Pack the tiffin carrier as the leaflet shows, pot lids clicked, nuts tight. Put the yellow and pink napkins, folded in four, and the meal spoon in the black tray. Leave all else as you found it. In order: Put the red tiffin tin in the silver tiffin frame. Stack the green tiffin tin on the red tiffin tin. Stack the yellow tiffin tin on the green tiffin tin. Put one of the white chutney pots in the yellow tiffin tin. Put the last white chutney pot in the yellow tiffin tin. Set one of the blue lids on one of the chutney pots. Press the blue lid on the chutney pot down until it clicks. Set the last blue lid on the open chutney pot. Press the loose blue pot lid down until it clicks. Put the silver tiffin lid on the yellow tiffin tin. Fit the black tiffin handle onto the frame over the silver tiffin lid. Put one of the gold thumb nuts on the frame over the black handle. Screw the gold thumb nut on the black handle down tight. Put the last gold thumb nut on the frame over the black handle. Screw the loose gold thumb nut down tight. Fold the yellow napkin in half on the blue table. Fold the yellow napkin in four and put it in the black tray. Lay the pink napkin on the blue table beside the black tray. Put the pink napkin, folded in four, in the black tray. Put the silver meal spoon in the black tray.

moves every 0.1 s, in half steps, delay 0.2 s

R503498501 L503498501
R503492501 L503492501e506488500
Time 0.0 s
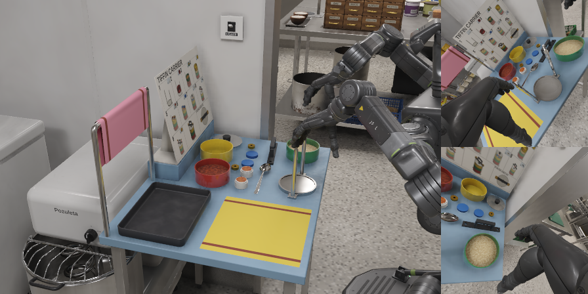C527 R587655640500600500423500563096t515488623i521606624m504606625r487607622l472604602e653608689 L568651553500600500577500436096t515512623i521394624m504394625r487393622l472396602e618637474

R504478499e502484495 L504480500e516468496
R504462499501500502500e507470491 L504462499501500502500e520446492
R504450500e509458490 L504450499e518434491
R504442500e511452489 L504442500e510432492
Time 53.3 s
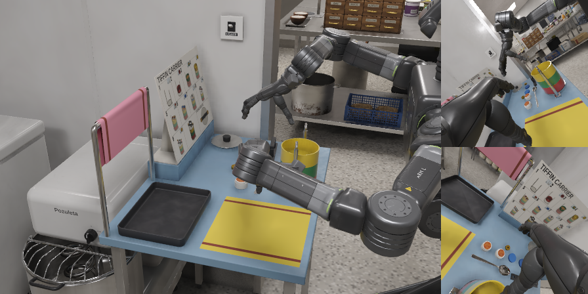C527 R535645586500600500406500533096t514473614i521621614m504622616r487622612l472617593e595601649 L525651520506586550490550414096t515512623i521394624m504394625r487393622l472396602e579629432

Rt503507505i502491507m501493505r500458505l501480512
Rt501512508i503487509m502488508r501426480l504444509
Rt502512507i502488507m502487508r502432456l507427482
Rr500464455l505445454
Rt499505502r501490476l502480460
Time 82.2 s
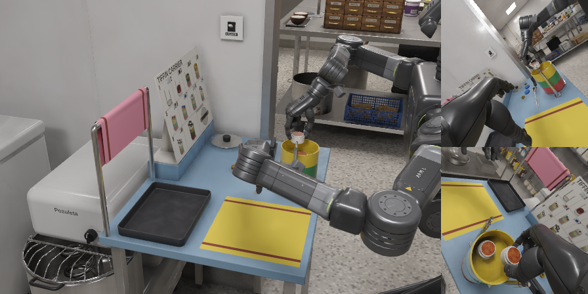C527 R560659590501600500402501480024t514519624i515572625m506545563r490543555l478542551e613612670 L525651520506586550490550414096t515512623i521394624m504394625r487393622l472396602e579629432

R503510501
R503518501498500501500
R503522501
R503522503499500503500
R503522501
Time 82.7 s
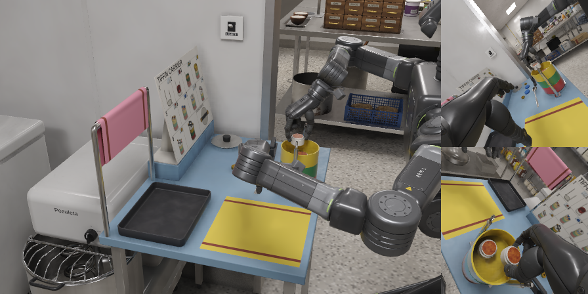C527 R560662590500600499402500480024t514519624i515572625m506545563r490543555l478542551e613614670 L525651520506586550490550414096t515512623i521394624m504394625r487393622l472396602e579629432

R503522501498500501500
R503520501
R501516502498500501500
R503512501
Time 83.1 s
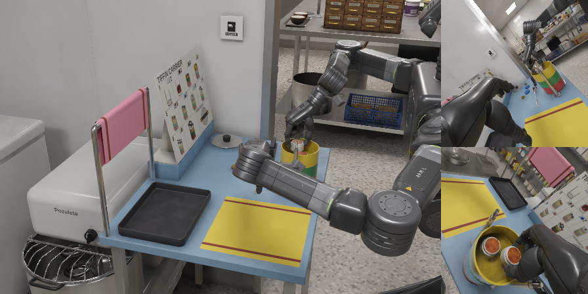C527 R560667590500600499402499480024t514519624i515572625m506545563r490543555l478542551e613618670 L525651520506586550490550414096t515512623i521394624m504394625r487393622l472396602e579629432

R503508501
R503506501t502511498
R503504501
R503502501
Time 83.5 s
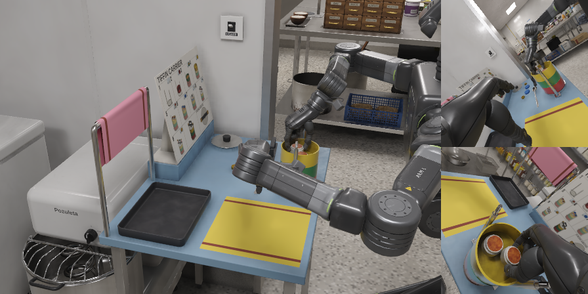C527 R560669590499600498402499480024t514519624i515572625m506545563r490543555l478542551e614619670 L525651520506586550490550414096t515512623i521394624m504394625r487393622l472396602e579629432

hold
hold
Rt500509499i501491499
Rt500503500i500497500
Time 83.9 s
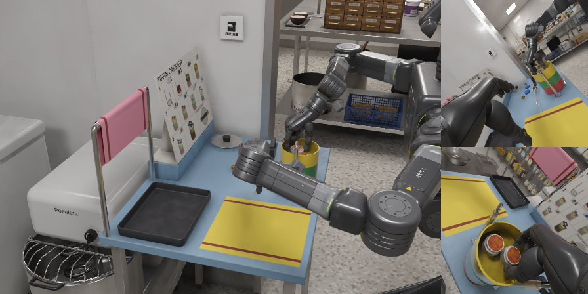C527 R560670590499600498402499480024t515519624i515572625m506545563r490543555l478542551e614619670 L525651520506586550490550414096t515512623i521394624m504394625r487393622l472396602e579629432

Rt500499500i500501500
Rt500499500
Rt500498500i500502500
Rt500498500i500502500
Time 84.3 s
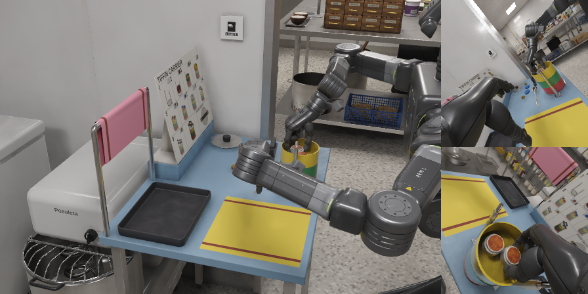C527 R560670590499600498402499480027t515518625i515574626m506545563r490543555l478542551e614619670 L525651520506586550490550414096t515512623i521394624m504394625r487393622l472396602e579629432

Rt500498500i500502500
Ri500502500m500500501r500499501l500500501
Rt500501500m500499505r500498504l500499504
Rt500501500m500498507l500499503
Rm500498508r500498506l501498505
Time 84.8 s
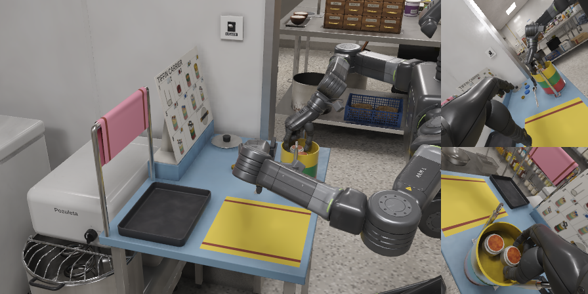C527 R560670590499600498402499480030t515516625i514577626m506544564r490542557l478541552e614619670 L525651520506586550490550414096t515512623i521394624m504394625r487393622l472396602e579629432

Rm500500506r500500504l501499503
Rm500501504r500500503l500500503
Rr500500502l500500502
Rr500500502
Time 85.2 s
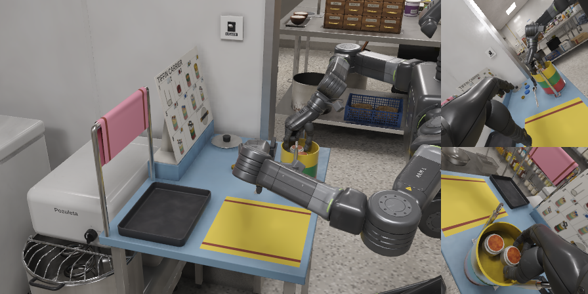C527 R560670590499600498402499480029t515516625i514577626m506543573r490541563l478540557e614619670 L525651520506586550490550414096t515512623i521394624m504394625r487393622l472396602e579629432

Rm500500501r500500502l501500501
R501494502r500500502l501500501
R501488502
R503478501r500499501l500500501
R503470501
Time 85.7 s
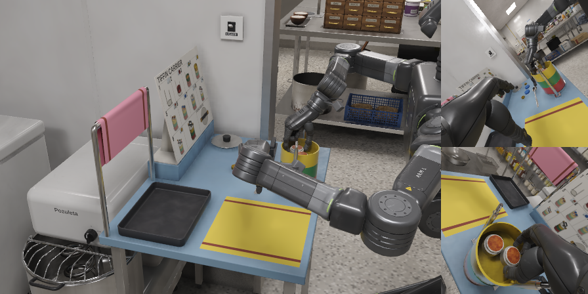C527 R560669590499600498402499480029t515516625i515577626m506543574r490541565l479539559e614619670 L525651520506586550490550414096t515512623i521394624m504394625r487393622l472396602e579629432

R503464501
R503464501
R503454501e503464501
R503432501e501458497
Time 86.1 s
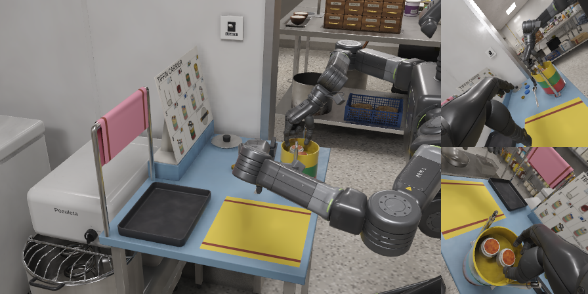C527 R560663590499600498402499480029t515516625i515577626m506543574r490540566l478540559e614615670 L525651520506586550490550414096t515512623i521394624m504394625r487393622l472396602e579629432

R501418504e502456495
R498418505e506456498
R486428514500504500500
R474450526500510500500
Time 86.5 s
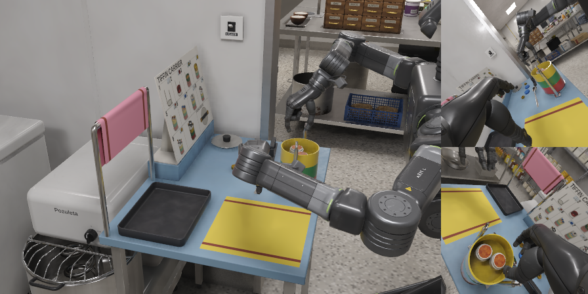C527 R560648590499600498402499480029t515516625i515577626m506543574r490540566l478540559e614606670 L525650520506586550490550414096t515512623i521394624m504394625r487393622l472396602e579628432

R459476538500518500500t500499500i501501500
R444494548502524499500
R436508556502526499500t500498500i500502500
R435512558500526500500t500498500
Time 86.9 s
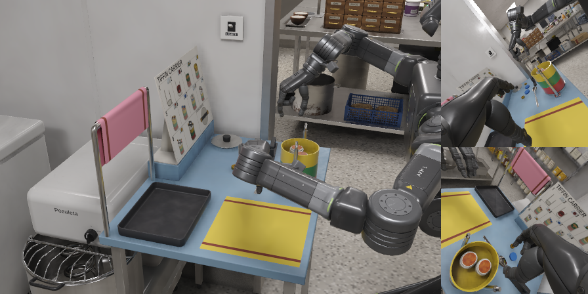C527 R551641597500600499400499492030t515516625i515578626m506543574r490540566l478540559e614603669 L525651520506586550490550414096t515512623i521394624m504394625r487393622l472396602e579628432

R434512561500526500500t500497500i500503500
R435514558503526501500
R440518554503526501500t500498500i500502500
R444524548501526502500
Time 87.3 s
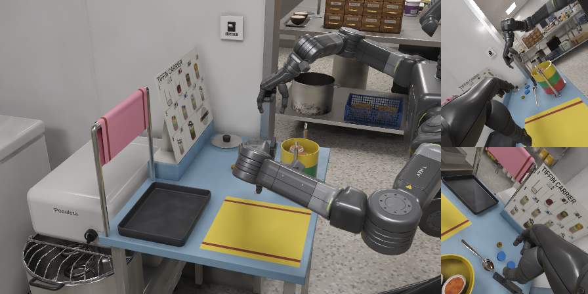C527 R537644609500600499401500510034t515513625i515580626m506543574r490540566l478540559e612605668 L525651521506586550490550414096t515512623i521394624m504394625r487393622l472396602e579628432

R454534542500522500500t500498500i500501500
R462544535500518500500
R472554526501510502500
R482566520501504502500
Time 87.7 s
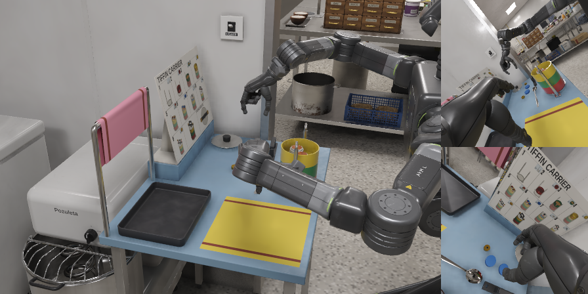C527 R526651618501600499404501526036t515512625i515582626m506543574r490540566l478540559e608609666 L525651520506586550490550414096t515512623i521394624m504394625r487393622l472396602e579628432

R492574512
R498582505
R501588502
R503590501
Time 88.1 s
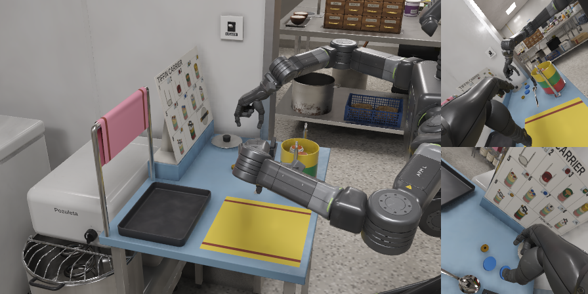C527 R523667621500600500404500528036t515511625i515582626m506543574r490540566l478540559e608616666 L525651521506586550490550414096t515512623i521394624m504394625r487393622l472396602e579628432

R503584501
R503576501
R503560501
R503544501
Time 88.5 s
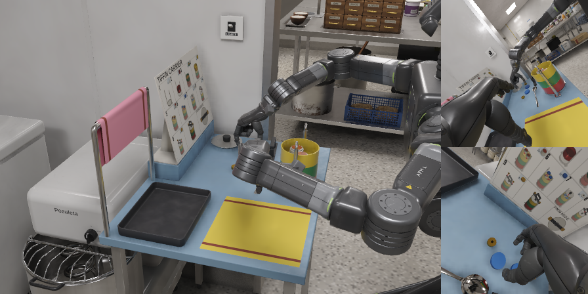C527 R523685621500600500404500528036t515511625i515582626m506543574r490540566l478540559e607625665 L525651520506586550490550414096t515512623i521394624m504394625r487393622l472396602e579628432

R503526501
R503510501e496500500
hold
hold
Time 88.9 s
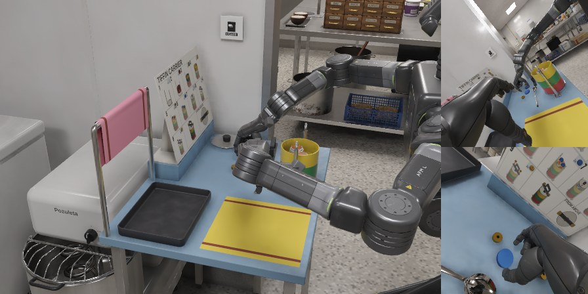C527 R523692621500600500404500528036t515511625i515582626m506543574r490540566l478540559e607628664 L525651520506586550490550414096t515512623i521394624m504394625r487393622l472396602e579628432

hold
R503504503
R503512503
R501520502
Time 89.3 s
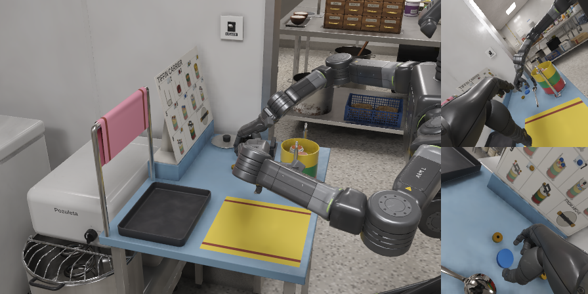C527 R523692621500600500404500528036t515511625i515582626m506543574r490540566l478540559e607628664 L525650520506586550490550414096t515512623i521394624m504394625r487393622l472396602e579628432

R501524502
R501522502
R501514502
R503508501
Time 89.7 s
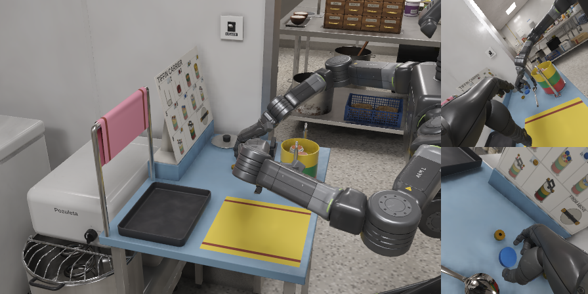C527 R523697621500600500404500528036t515511625i515582626m506543574r490540566l478540559e607630664 L525651520506586550490550414096t515512623i521394624m504394625r487393622l472396602e579629432

R503506501
R503504501
R502502499
hold
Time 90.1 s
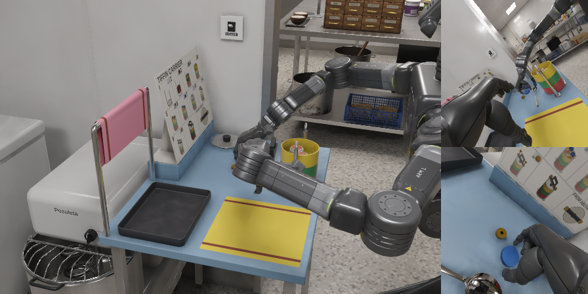C527 R523699621500600500404500528036t515511625i515582626m506543574r490540566l478540559e607631663 L525651520506586550490550414096t515512623i521394624m504394625r487393622l472396602e579629432

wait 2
Rt500505500i500496500
hold
Rt500505500i500495500
Rt500504500i500495500
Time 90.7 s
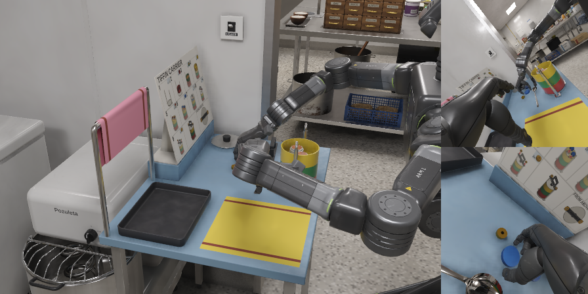C527 R522699621500600500404500528032t515514625i515580626m506543574r490540566l478540559e606631663 L525651520506586550490550414096t515512623i521394624m504394625r487393622l472396602e579629432

Rt500504500i500495500
Rt500504500i500494500
Rt500504500i500493500
Rt500502499i500496499
Rt500506499i501492499m500500499r500500499l501500499
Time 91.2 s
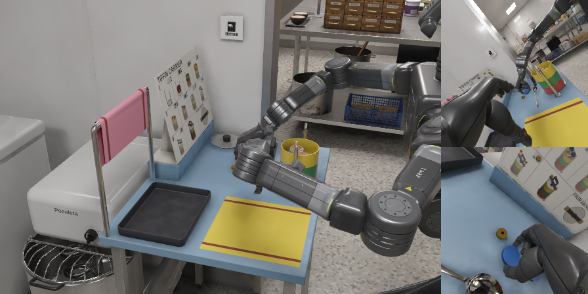C527 R522699621500600500404500528026t515518625i515576626m506543574r490540566l478540559e606631663 L525651520506586550490550414096t515512623i521394624m504394625r487393622l472396602e579629432

Rt501511498i502489498m500500497r500500497l501500497
hold
Rt501511498i501489498m500500497r500500497
Rm500500497r500500497l500500498
Rm500500497l500500498
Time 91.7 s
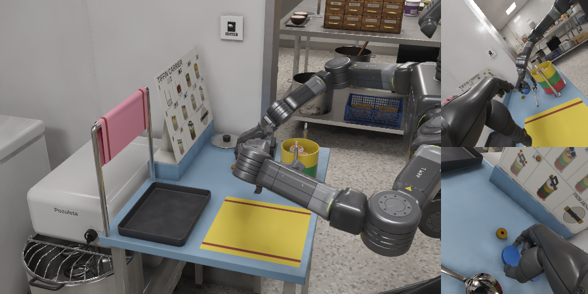C527 R523699621500600500404500528025t515519624i515575626m506543571r490540563l479540557e607631663 L525651521506586550490550414096t515512623i521394624m504394625r487393622l472396602e579629432

Rm500500497r500500497l500501498
hold
R501496502m500500497r500501497l500501498
R501492502
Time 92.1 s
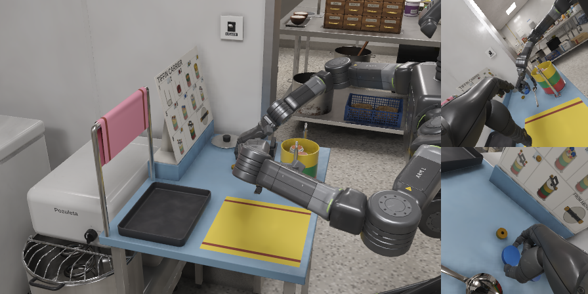C527 R522699621500600500404500528024t515520624i515575626m506544567r490540560l479540554e606631663 L525651520506586550490550414096t515512623i521394624m504394625r487393622l472396602e579629432

R503486501m500500497r500501498l500501498
R503480501
R503478501
R503476501m500501499r500501499l500500499
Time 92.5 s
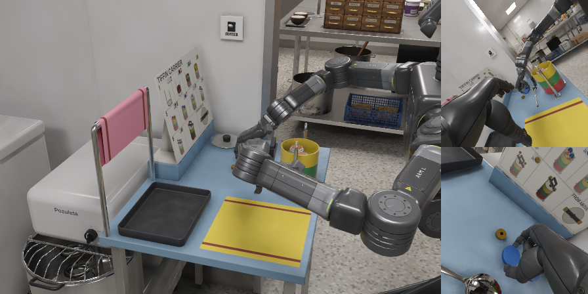C527 R522697621500600500404500528024t515519624i515574625m506544564r490541557l478542552e607630664 L525651521506586550490550414096t515512623i521394624m504394625r487393622l472396602e579629432

R503472501
R501468502
R501472502m500501499r499501499
R503480503
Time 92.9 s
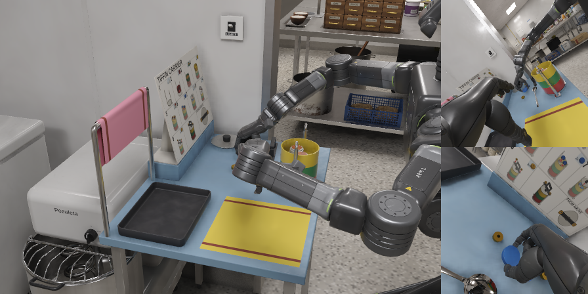C527 R522692621500600500404500528025t515519624i515574625m506545563r490542556l478542551e607627664 L525651520506586550490550414096t515512623i521394624m504394625r487393622l472396602e579628432

hold
hold
R502498499
hold
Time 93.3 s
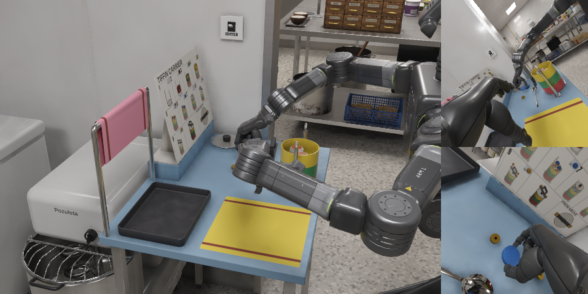C527 R523689621500600500404500528025t515519624i515574625m506545562r490542556l478542551e607626665 L525651520506586550490550414096t515512623i521394624m504394625r487393622l472396602e579629432

hold
R503478501
R503456501
R501432502
R501418502
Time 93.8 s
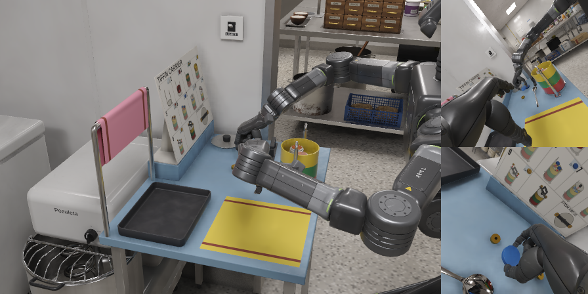C527 R523687621500600500404500528025t515519624i515574625m506545562r490542556l478542551e607624665 L525651521506586550490550414096t515512623i521394624m504394625r487393622l472396602e579629432

R503412501
R503410501
R503412501
R504412500
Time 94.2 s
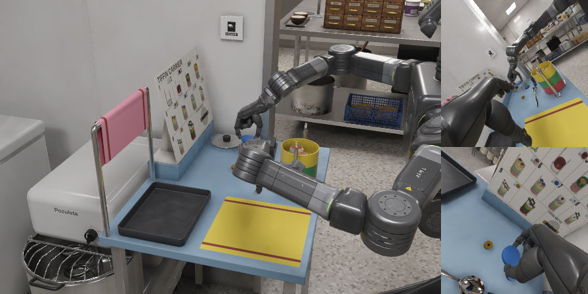C527 R522670621500600500404500528025t515519624i515574625m506545562r490542556l478542551e608616666 L525651520506586550490550414096t515512623i521394624m504394625r487393622l472396602e579629432

R509420494
R514428488
R525444477500496500500
R532456468500492500500
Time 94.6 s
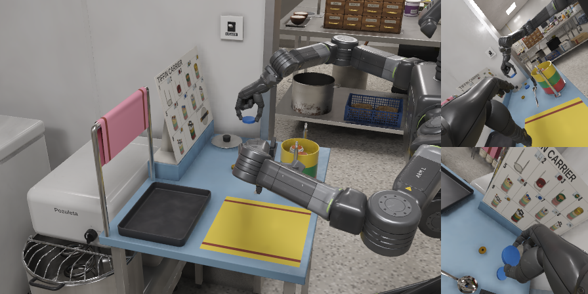C527 R523653620500600500404500528025t515519624i515574625m506545562r490542556l478542551e608609665 L525651520506586550490550414096t515512623i521394624m504394625r487393622l472396602e579629432

R543470457500488500500
R551480449500486500500
R557490443498486501500
R560496439498484501500
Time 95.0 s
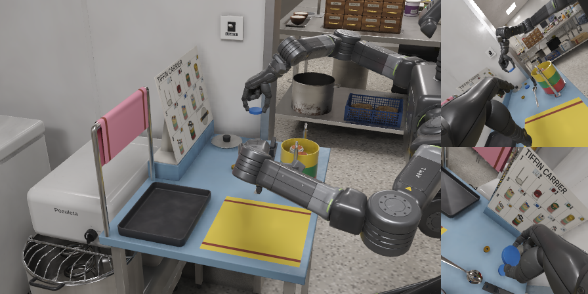C527 R530645612500600500402500522025t515519624i515574625m506545562r490542556l478542551e609605666 L525651520506586550490550414096t515512623i521394624m504394625r487393622l472396602e579629432

R562498439498484501500
R561498437499486498500e493488492
R561496437499486498500e489482489
R561498437498484501500
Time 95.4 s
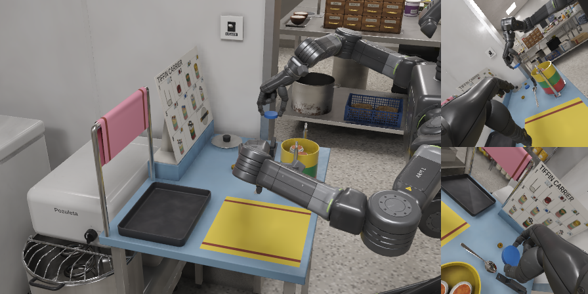C527 R543644599499600499401499511025t515519624i515574625m506545562r490542556l478542551e609604665 L525651520506586550490550414096t515512623i521394624m504394625r487393622l472396602e579629432

R561498437498484501500
R560500439498486501500
R553506449500488500500
R540518460499488498500
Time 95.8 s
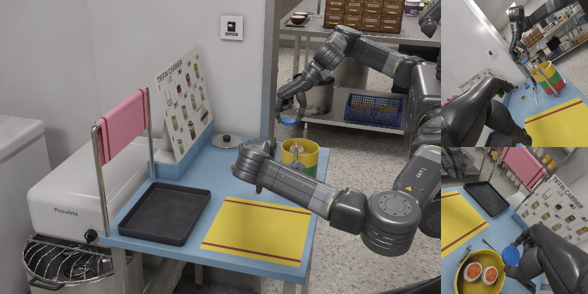C527 R555644586499600498400499500025t515519624i515574625m506545562r490542556l478542551e605601662 L525651520506586550490550414096t515512623i521394624m504394625r487393622l472396602e579628432

R526530474
R515540490
R507542497498500501500
R504540500
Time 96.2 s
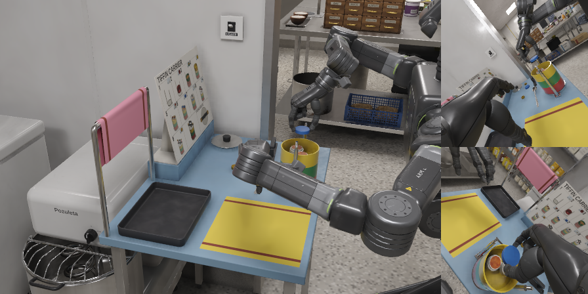C527 R562649578500600498400500494025t515519624i515574625m506545562r490542556l478542551e602604659 L525651520506586550490550414096t515512623i521394624m504394625r487393622l472396602e579628432

R503530501
R501520502
R503510501
R503502501
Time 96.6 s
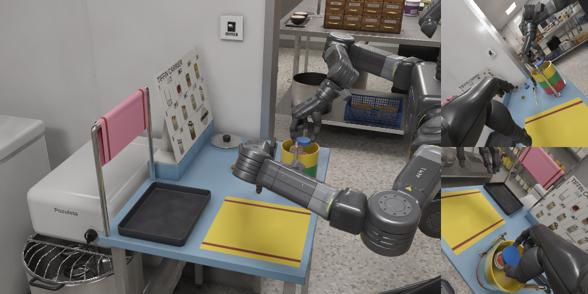C527 R563657578499600497400499494025t515519624i515574625m506545562r490542556l478542551e602608659 L525651521506586550490550414096t515512623i521394624m504394625r487393622l472396602e579628432

hold
Rt500510498r500501500
hold
R501500502
R501506502
